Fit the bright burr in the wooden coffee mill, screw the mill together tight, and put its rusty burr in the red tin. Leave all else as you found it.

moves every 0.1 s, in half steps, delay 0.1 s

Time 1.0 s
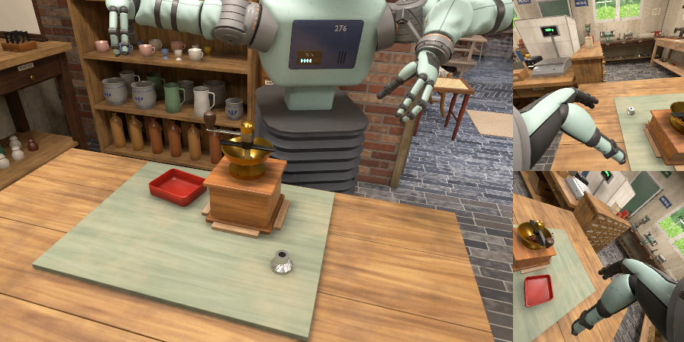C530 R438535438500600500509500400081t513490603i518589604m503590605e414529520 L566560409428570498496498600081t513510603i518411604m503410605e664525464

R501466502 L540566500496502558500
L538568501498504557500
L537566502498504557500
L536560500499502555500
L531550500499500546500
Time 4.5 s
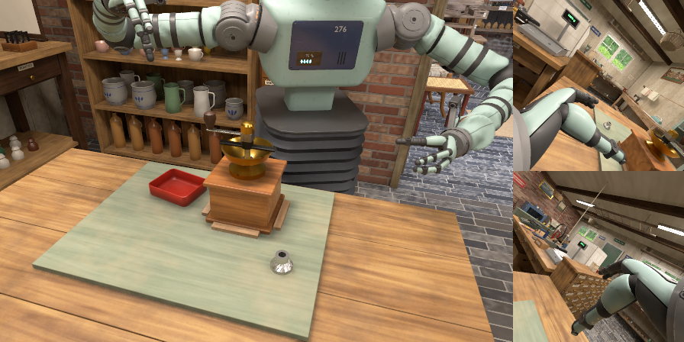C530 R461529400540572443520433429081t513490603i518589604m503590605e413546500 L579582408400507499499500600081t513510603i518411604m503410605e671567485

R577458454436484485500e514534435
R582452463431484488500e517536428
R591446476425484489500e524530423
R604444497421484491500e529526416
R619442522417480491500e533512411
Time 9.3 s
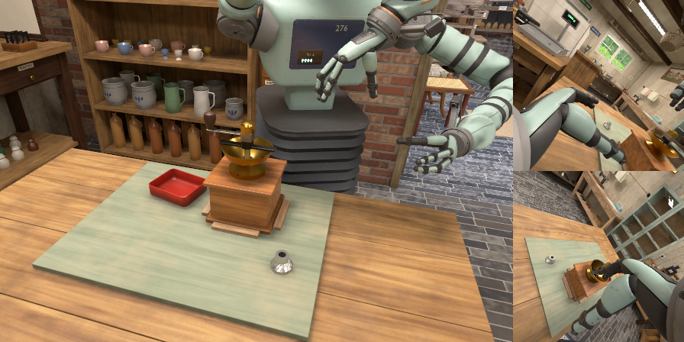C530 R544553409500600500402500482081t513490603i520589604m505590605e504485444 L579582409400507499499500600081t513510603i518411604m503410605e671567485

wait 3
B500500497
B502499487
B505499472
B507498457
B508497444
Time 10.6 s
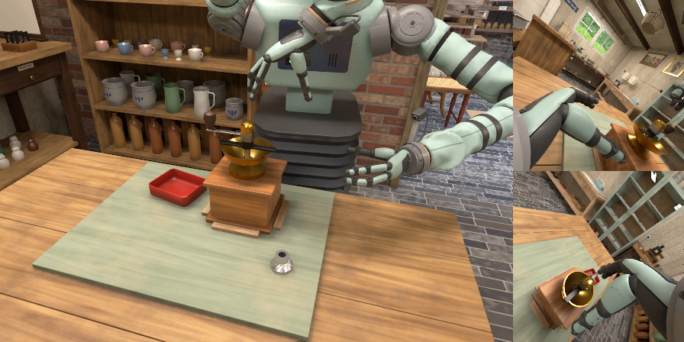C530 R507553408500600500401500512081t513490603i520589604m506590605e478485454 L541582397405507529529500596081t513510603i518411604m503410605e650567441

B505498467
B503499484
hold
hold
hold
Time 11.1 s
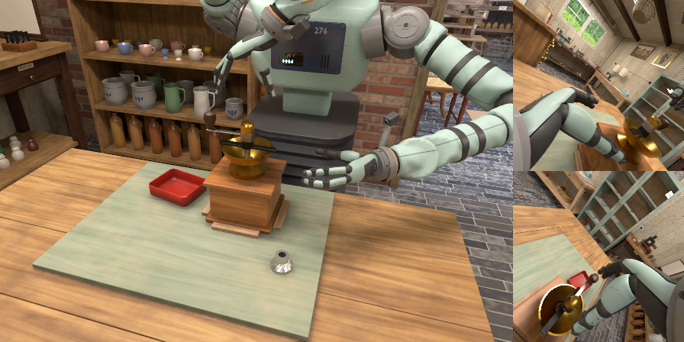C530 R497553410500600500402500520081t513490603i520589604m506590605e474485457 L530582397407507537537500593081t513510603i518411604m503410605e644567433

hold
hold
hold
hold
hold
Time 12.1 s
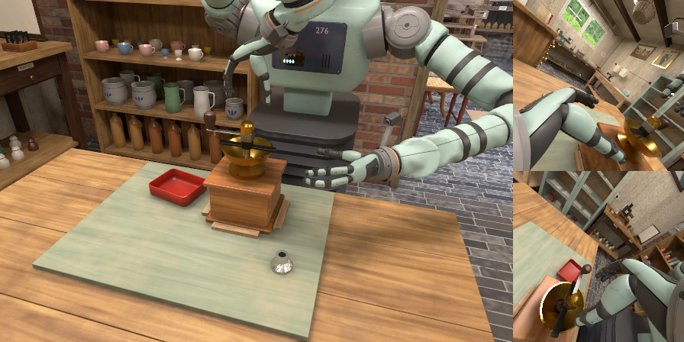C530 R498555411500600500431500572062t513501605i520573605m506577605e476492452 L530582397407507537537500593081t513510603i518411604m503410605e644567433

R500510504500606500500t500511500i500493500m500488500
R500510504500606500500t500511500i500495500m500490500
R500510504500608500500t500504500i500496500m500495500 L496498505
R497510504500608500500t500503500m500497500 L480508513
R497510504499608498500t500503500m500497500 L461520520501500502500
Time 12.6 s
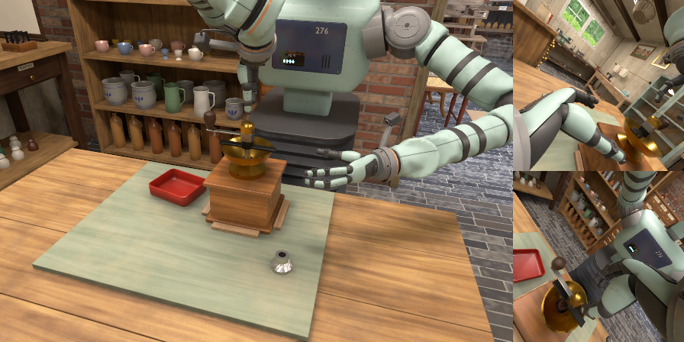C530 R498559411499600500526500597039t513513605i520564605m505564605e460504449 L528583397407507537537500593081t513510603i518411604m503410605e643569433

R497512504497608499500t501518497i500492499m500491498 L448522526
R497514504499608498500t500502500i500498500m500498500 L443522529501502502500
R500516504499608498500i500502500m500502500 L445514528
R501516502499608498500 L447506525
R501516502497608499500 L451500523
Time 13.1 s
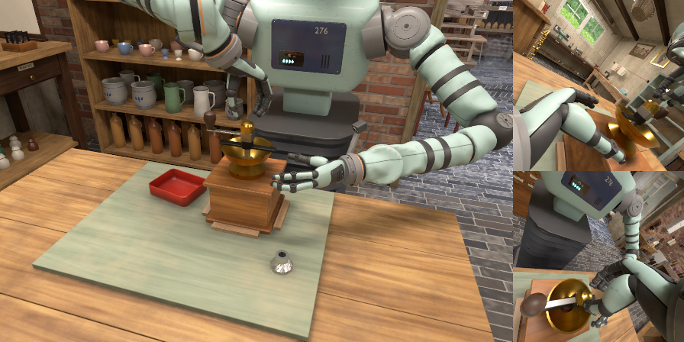C530 R498564411499600501596501527033t513517605i520562605m506562605e436511460 L514588404407505538538500593081t513510603i518411604m503410605e631582434

R500516504497606499500 L453498522
R502514504497590499500 L453498522499500503500
R502514504497568499500 L453498522
R502512504499538498500 L456498520
R501508502499514498500 L462500517
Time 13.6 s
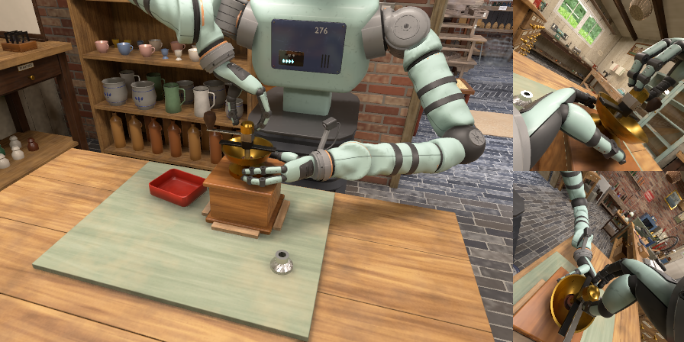C530 R498568411500600501590500456035t513516605i520563605m506563605e428505470 L500588409407504538538501593081t513510603i518411604m503410605e619591436

R501502502 L477500512
hold
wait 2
L501496502
hold
R503498501
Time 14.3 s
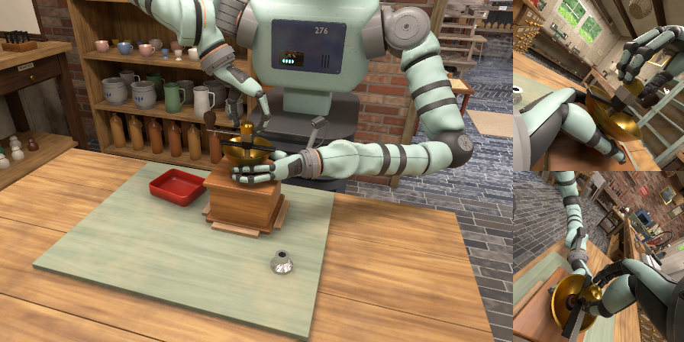C530 R498569411500600500589500455035t513516605i520563605m506563605e428505471 L497589410407504538538500593081t513510603i518411604m503410605e616593436

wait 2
R501496502
hold
Rt500504500i500498500m500498500 Lt500498501i500502501m500503500
R502498499t500506500i500492500m500492500 L500496500501498502500t500492501i500508501m500508500
R502500495t500506500i500489500m500490500 L501496497t500489501i500511501m500512500
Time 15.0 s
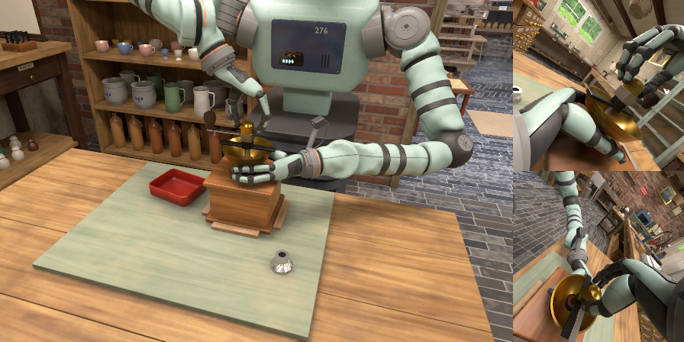C530 R498569410500600500589500455029t513519605i520561605m506560605e429505470 L497589410407503537537500593081t513507604i518414605m503414605e616594437

Rt500505500i500495500m500495500 L502498499501500502500t500487500i500512500m500512500
R502498499498498501500t500501500i500498500m500498500 Lt500489500i500511500m500512500
Rt500510498i500497499m500498499 Lt500488500i500511500m500512500
R501498502500500500500t501519494i499492497m499494497 Lt500497500i501500500m500501500
Rt502526491i499489497m499491496 Lt501490500i500503500m500502500
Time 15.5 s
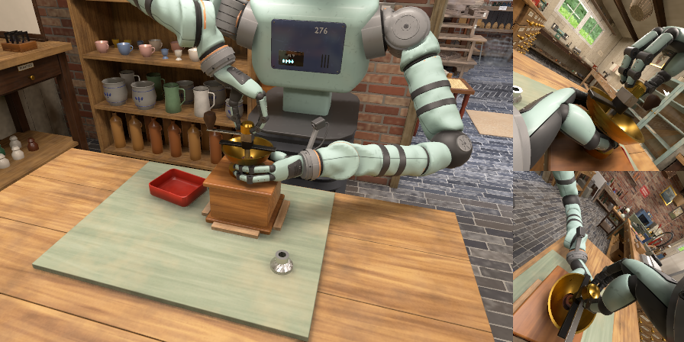C530 R498569410500600500589500455019t513521605i520555605m505552604e429506470 L497589410407503537537500593054t512494605i517428605m504426606e616594437

Ri498490497 Lt502480498i500509500m499505499
Ri498487496m500492497 Lt502475496i500515499m499509499
L501496502
Lt502475495i501515498m499513498
Rt504524491
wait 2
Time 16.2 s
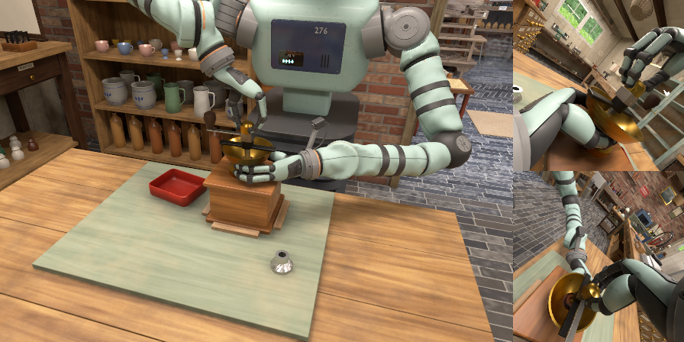C530 R498569410500600500589500455017t512523604i521554605m505551604e429506470 L497589410407503537537500593048t512490604i517432605m504427605e616594437

R504496503500498500500
R505496502500494500500
R505498502500490500500
R504496503500486500500
R505496502500466500500
R506498504501440502500
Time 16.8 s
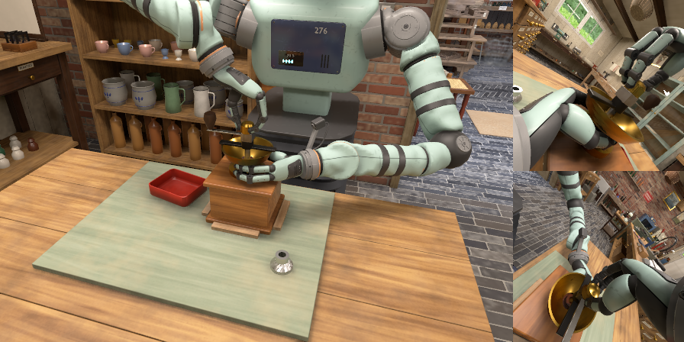C530 R498569409500600500594500465017t513523604i520554605m505550604e429509468 L497589410407503537537500593048t512490604i517432605m504427605e616594437

R506498504501416502500
R506498504500398500500
R505498504500390500500
R505496504500390500500
R504496507500390500500
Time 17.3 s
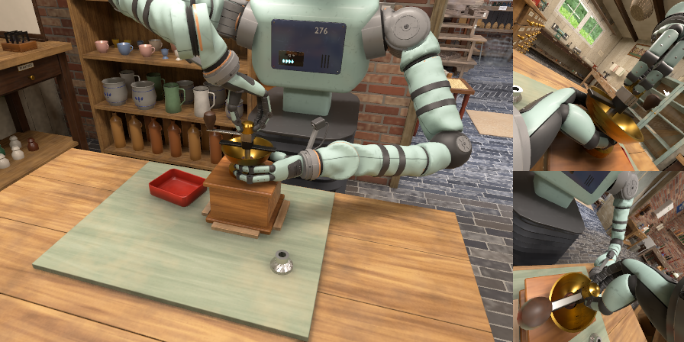C530 R499569409500600500587500550017t514524604i521555605m505550604e443515454 L497589410407502537537500593048t512490604i517432605m504427605e616594437

R502498508500390500500t502522492i497486495
R501498506501390502500
R501496506499390503500
R498496505498392501500
R496496506498392501500
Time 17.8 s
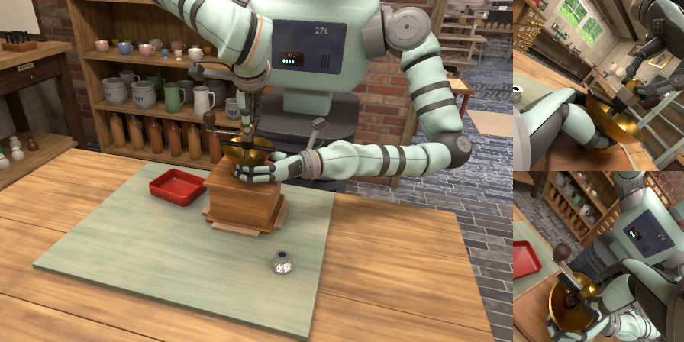C530 R499569410501600500501500600017t514524604i519555605m505550604e466508446 L497589410407502537537500593048t512489604i516432605m504427605e616594437

R496496505499390503500t501519494i499487496m500494498
R496496505501390502500t501516495i499488496m500496498
R496496502500390500500t501519494i499487496m500495498
R496498502498390501500t502521493i498486495m500493497 Lt504476495
R496496502498392501500t502522492i498485495m500492496
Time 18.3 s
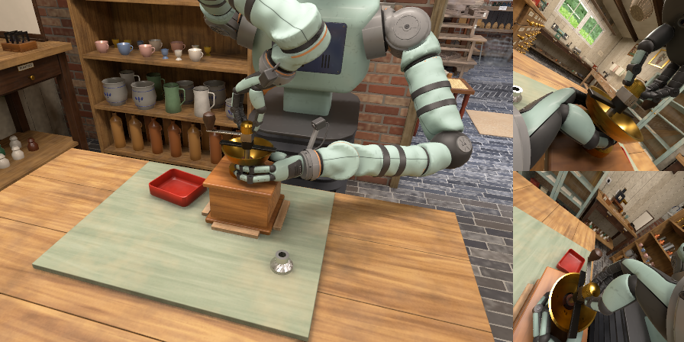C530 R499569411500600500414500551017t513524604i520555605m505551604e474496450 L497589410407502537537500593048t512489604i516432605m504427605e616594437

R497496499500392500500
R497496499500392500500
R499496498499392498500
R500496500501392497500
R500498500502390499500
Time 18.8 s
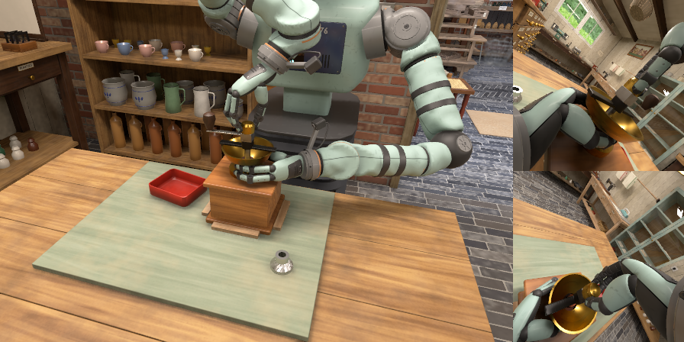C530 R498569411500600500412500452017t512524604i520555605m505551604e463488458 L497589410407502537537500593047t513489604i516432605m504427605e616594437

R502496499500390500500
R502496499499392498500
R502498499501392497500
R503498501502396499500
R505496502500410500500
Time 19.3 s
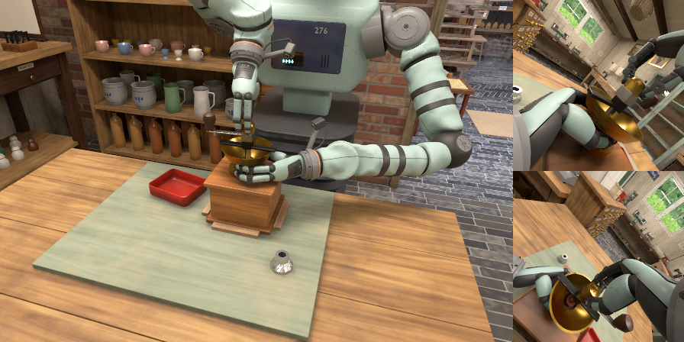C530 R497569410500600500498500400017t512524604i520555605m505551604e440491469 L497589410407503537537500593047t513489604i516432605m504427605e616594437

R505496502499430498500
R505496502499460498500
hold
R504496503500498500500
hold
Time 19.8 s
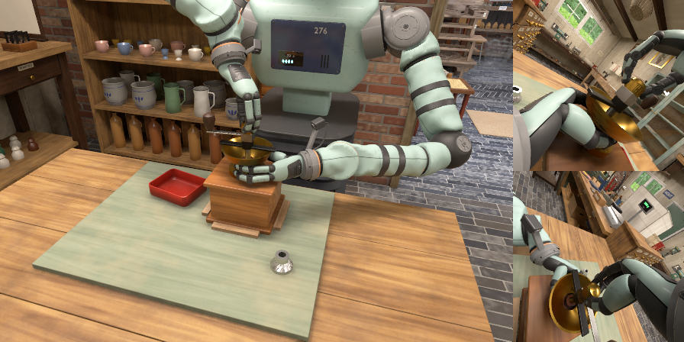C530 R497569410500600499540499408017t512524604i520555605m505551604e434494472 L497589410407503537537500593047t513489604i516432605m504427605e616594437

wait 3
Lt502476495i502513498m497512498
Rt505522492 L502494504
hold
hold
R505496504500508500500t503517495i498489497m500494498 Lt503478496i502511499m498509499
R506496504500516500500t501506499i499496499m500498499 Lt502482497i503509499m498508499
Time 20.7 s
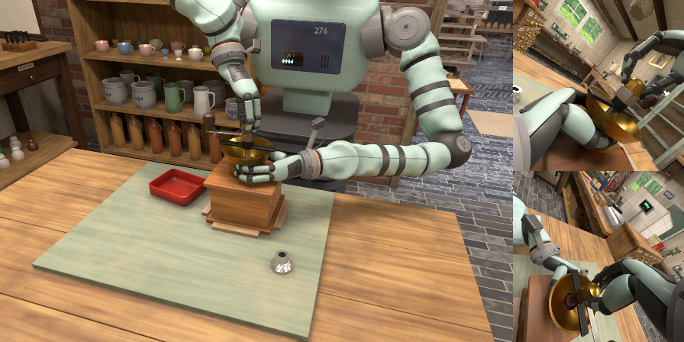C530 R497569410501600499538499408017t513523604i520555605m505551604e434494472 L497589410407502537537500593048t513489604i516432605m504426605e616594437

R505496504501538502500t500499500i500501500m500501500 Lt502484498i503507500
R505498504501562502500t501499500 Lt502486498i503507500m498507499
R505498504500586500500t501499500i500502500m500502500e560472467 Lt502487499i503506500
R504496503500604500500t501498500i500502500m500502500 Lt502488499m498507499
R502496504498610501500t501496500i500504500m500504500 Lt502489499i503506500
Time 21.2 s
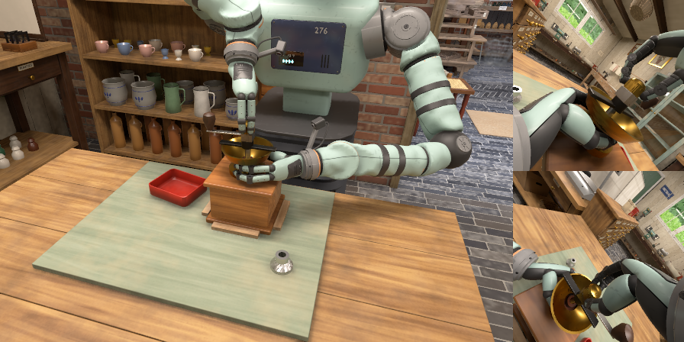C530 R498569410501600501477501403023t512520605i520558606m505554604e446489466 L497589410407502537537500593049t513490604i517431605m504426605e616594437

R502496504499612503500i500503500m500506500 Li502505500m498506499
R500496504499614503500t500498500
R500496504498612501500t500500499m501503501
R502496504498612501500t500501500
R502498504499612503500 Lt502490500
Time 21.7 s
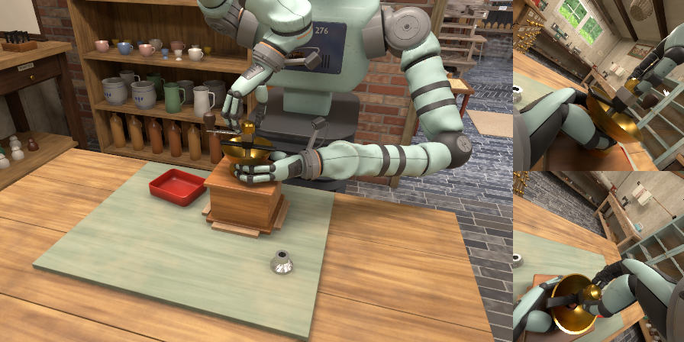C530 R498569410501600500404501472030t513518604i520561606m505561605e468489455 L497589410407502537537500593049t512490604i517431605m504426605e616594437

R502498504501610502500
R502496504500608500500 Lt502489499m498507500
R500498504500608500500 Lt502489499
R500498504500608500500
R502498504500608500500
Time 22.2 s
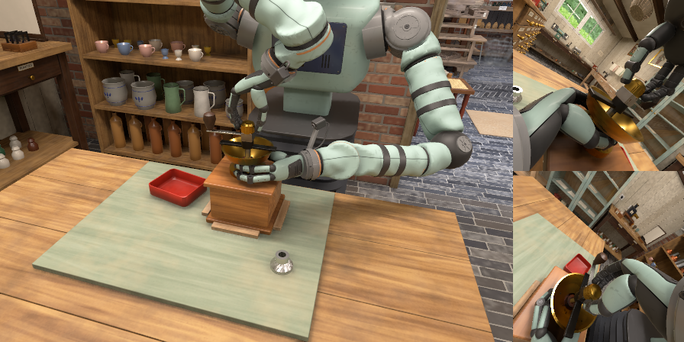C530 R499569411500600500428500570030t513519605i520561606m506561605e475499449 L497589410407502537537500593049t512490605i517431605m503426605e616594437

R501498502500608500500
R499498503500608500500
R497498504500608500500
R497498504500608500500
R497498504500608500500
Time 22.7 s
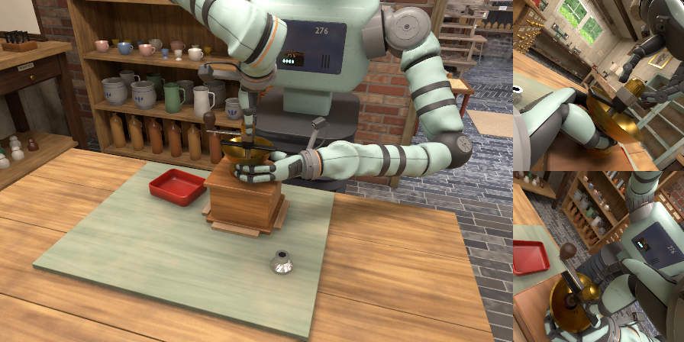C530 R499569410500600500514500599030t513519605i520561606m506561605e465508447 L497589410407502537537500593049t512490605i517431605m503426606e616594437

R499498503497608499500
R499496503497608499500
R499496503499608498500
R499498503499610498500
R499498503497610499500
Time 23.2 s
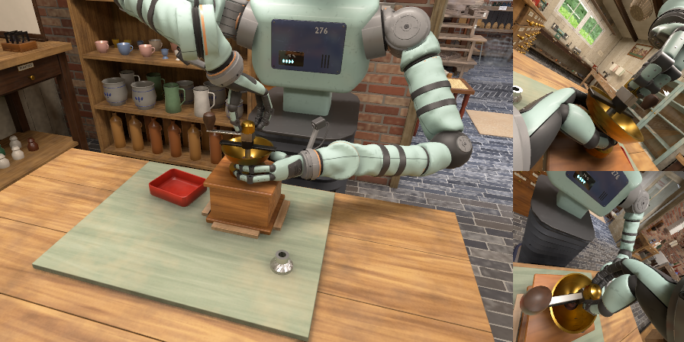C530 R498570410499600501596501528030t513519605i520561606m506561605e436514459 L497589410407502537537500593049t512490605i517431605m503426606e616594437

R501494502497606499500
R502494504497590499500
R502496504497570499500
R504496503499540498500
R504496503499514498500
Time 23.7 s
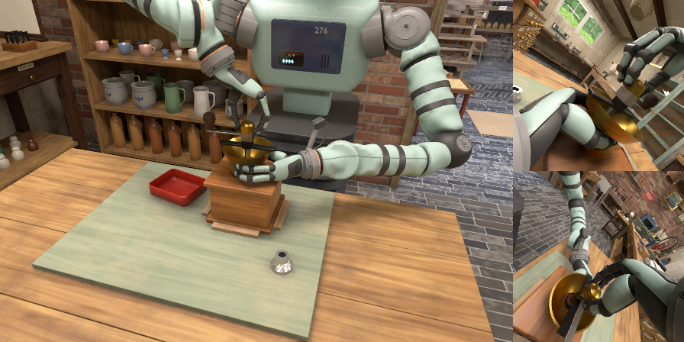C530 R498569410500600500590500456030t513519605i520561606m506561605e429506470 L497589410407502537537500593049t512490605i516431605m503426606e616594437

hold
hold
R500496504500496500500t500503500i500496500m500497500
R500498504500494500500t500505500i500494500m500495500
R501498502500490500500t500505500i500494500m500495500
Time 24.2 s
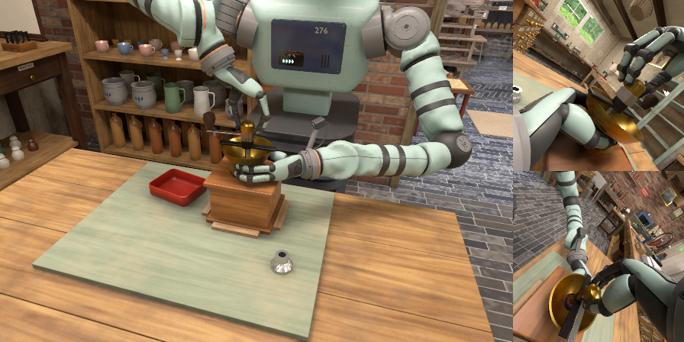C530 R498569410500600500590500457025t513521605i520557606m506558605e428506470 L497589410407502537537500593049t512490605i517431605m503426606e616594437

R503496501500484500500t500502500i500495500m500495500
R504496503500466500500t500503499i500498499m500499499
R502498504501442502500t500509498i499496499m500498499
R501498502501416502500t500514496i499495498m500496498
R503498501500398500500i499494498
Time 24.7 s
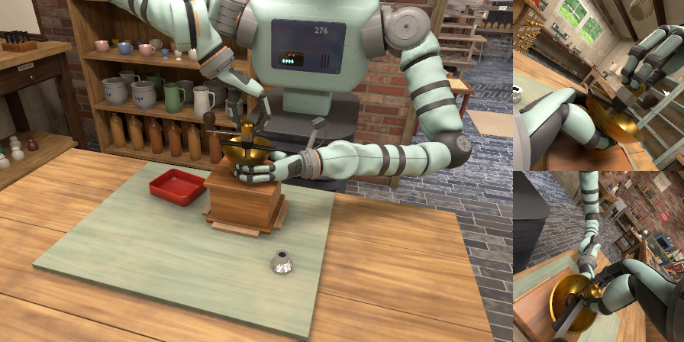C530 R498569410499600500600501501020t514523604i520555606m506555605e431513464 L497589410407503537537500593049t512490605i516431605m503426606e616594437

R504496503499392498500t500513496i499492498m499494498
R505496504500390500500
R505498504499390503500t499513497
R505496504498390501500m500495498
R505496504498390501500
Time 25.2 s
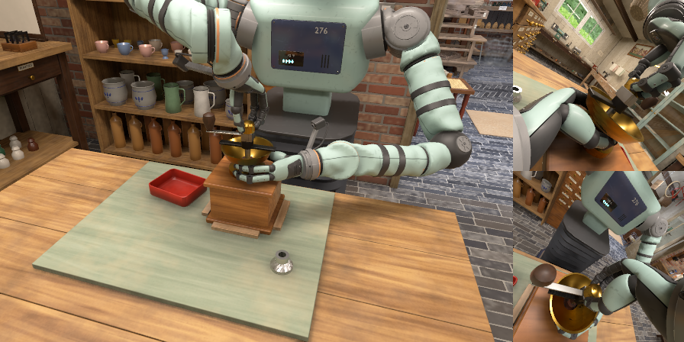C530 R498569410501600500550500586019t514523604i520555605m505554605e452513449 L497589410407502537537500593049t512490605i517431605m503426606e616594437

R503496505499392503500
R503496505499390503500
R503496505499390503500
R501496506499390503500
R498496505499390503500
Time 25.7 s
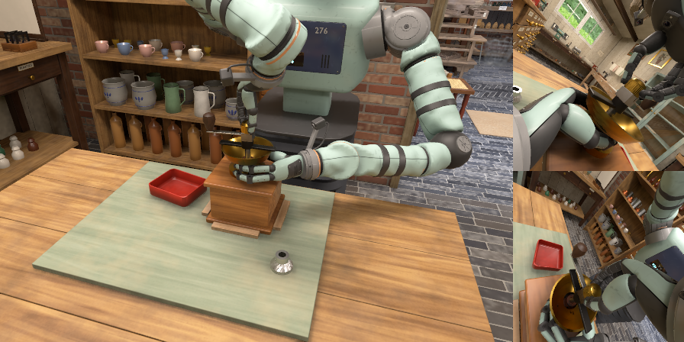C530 R499569411501600500452500588019t514523605i520555606m505554604e472503447 L497589410407502537537500593049t512490605i517431605m503426606e616594437

R498496505499390503500
R498496505496388502500
R497496504498388501500t498513496m500496499
R496496502498390501500
R496496502498390501500
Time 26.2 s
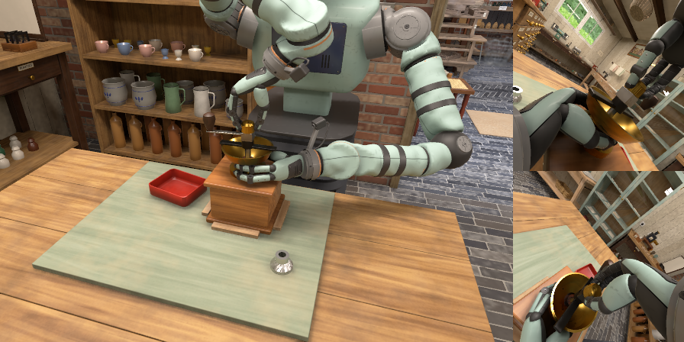C530 R498569411500600500400500502019t513523604i520555606m505554605e472492453 L497589410407502537537500593049t513490605i517431605m503426606e616594437

R496496502498390501500
R496496502500390500500
R496496502500390500500
R498496501499390498500
R498498501499390498500
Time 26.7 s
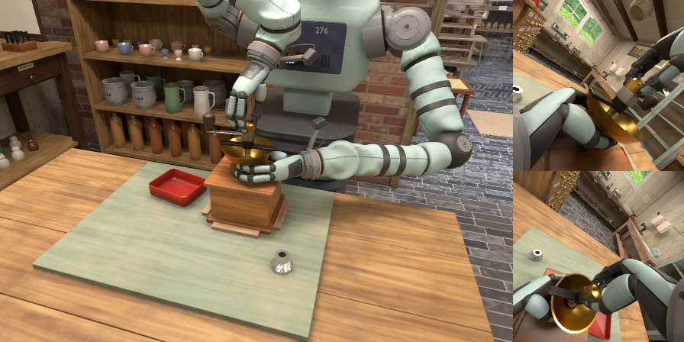C530 R498569411499600500448500415019t512523604i520555606m505554605e454487462 L497589410407502537537500593049t512490605i517431605m503426606e616594437

R498498501499390498500
R498496501499394498500
R498496501499408498500
R500496500499428498500
R500496500499458498500
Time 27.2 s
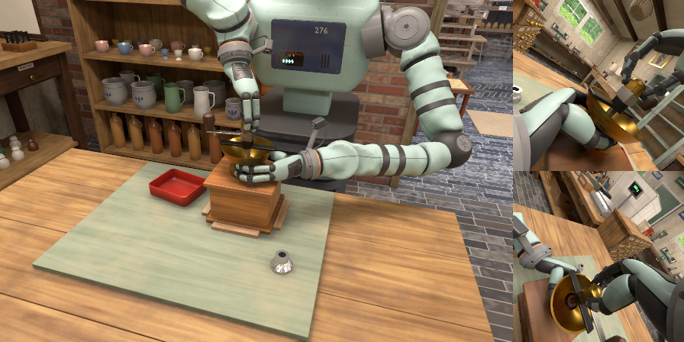C530 R498569410499600500534500406019t512523604i520554606m505554605e435494471 L497589410407502537537500593049t513490605i517431605m503426606e616594437

hold
hold
hold
R501496502500506500500t500507498i499496499m500498499
R501496502500516500500t500501500i500500501m500499500
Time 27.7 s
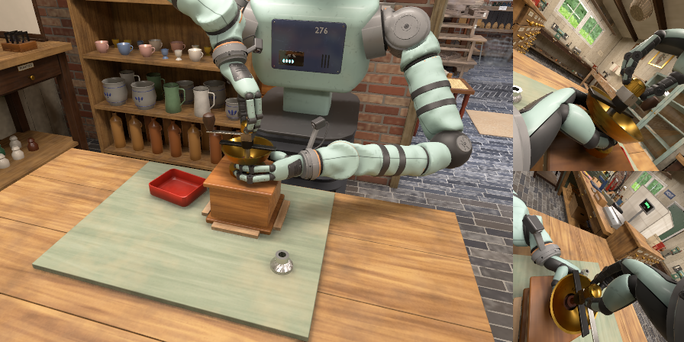C530 R498569410500600500538500408019t512523604i520555606m505554605e434494472 L497589410407502537537500593049t513490605i517431605m503426606e616594437

R501498502500538500500t500499500i500501500m500501500
R501498502500560500500t500499500i500502500m500502500
R502498504500584500500t501498500i500502499m500503500
R502496504500602500500t501498500i500503500m500503500
R502496504498608501500t501497500i500503500m500503500
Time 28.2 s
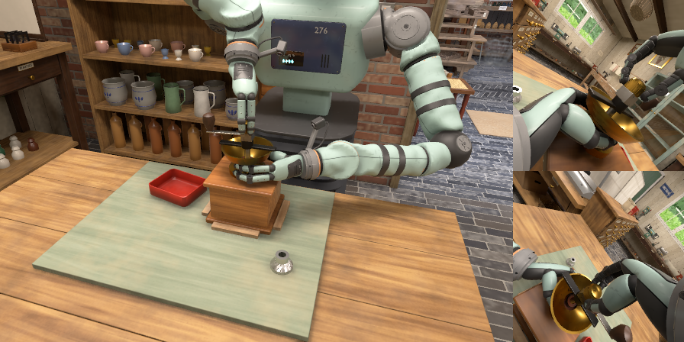C530 R498569410500600501486501401024t512520605i520557606m505557605e441491468 L497589410407502537537500593049t513490605i517431605m503426606e616594437

R503496505498610501500t500498500i500503500m500503500
R502496504498610501500t500499500
R502496504501610502500
R501498506501610502500
R503498505500610500500 Lt501489499m499506499
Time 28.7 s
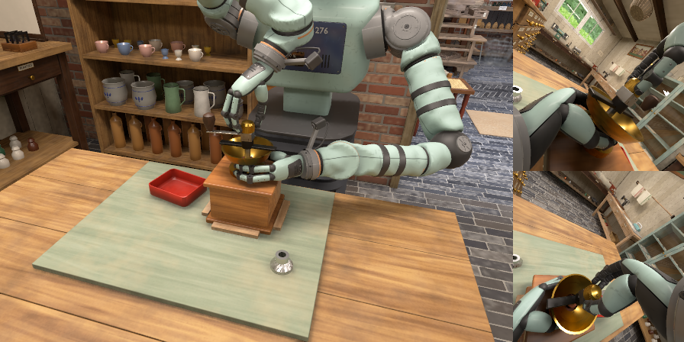C530 R498569411500600500404500473030t512518605i520560606m505560605e467490455 L497589410407502537537500593049t513490605i517431605m503426606e616594437

R502498504500608500500
R500498504500608500500
R500498504500608500500 Li502504500m498508499
R501496502500608500500
R501498502500608500500
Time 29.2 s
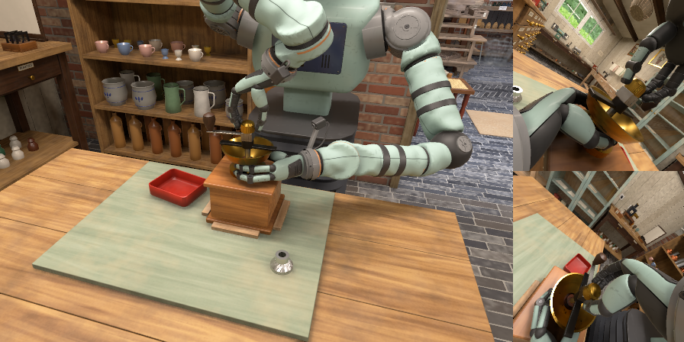C530 R499569411500600500429500570030t512518605i520560606m505560605e474499448 L497589410407502537537500593049t512490605i517431605m504426605e616594437

R499498503500606500500 Lm498506499
R499498503500606500500
R499498503500608500500
R497498504500608500500
R496498502500608500500
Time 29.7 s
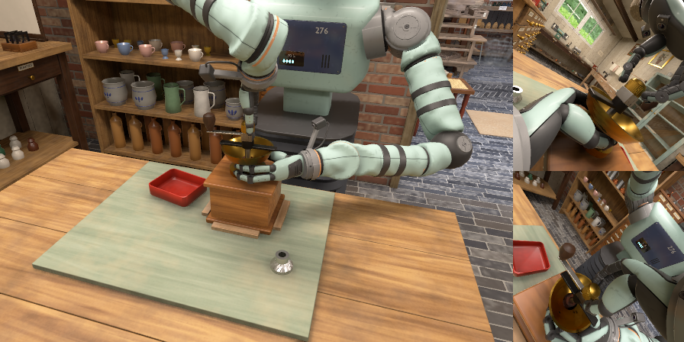C530 R499569410499600500524500597030t512518605i520560606m505560605e459511447 L497589410407502537537500593049t512490605i517431605m503426605e616594437

R498498501497608499500
R499498503497608499500
R499496503499610498500
R499496503499610498500
R499496503497610499500
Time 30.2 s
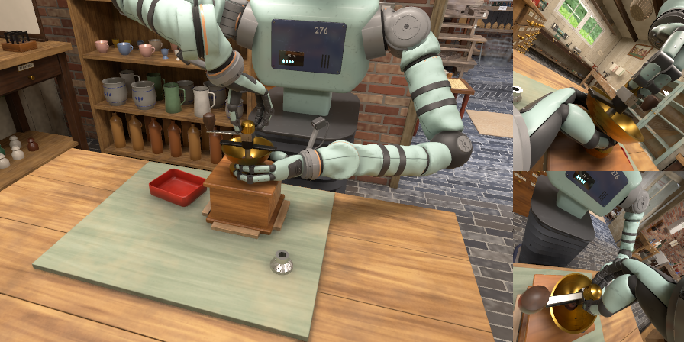C530 R498569410499600501596501528030t512518605i520560606m505560605e435516459 L497589410407502537537500593049t512490605i516431605m503426605e616594437

R501496502497606499500
R502496504497592499500e472462546
R502494504497570499500
R504494503496538497500
R502498504499512498500
